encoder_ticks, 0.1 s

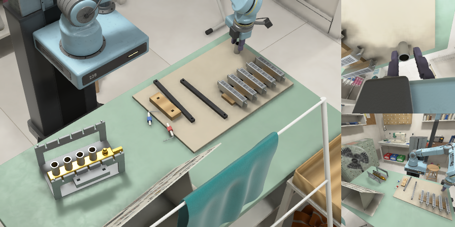R joints -80 66 -75 91 39 90 70, 481 371 46, 0 0 -100, -98 21 0, 30. Torso joints 518. Camera 1408 -803 1369, -48 45 -75, 66 75 3
1137,2803,1193,3088,2496,3077,2847,30,518

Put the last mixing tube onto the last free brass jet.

1137,2803,1193,3088,2495,3077,2846,0,518
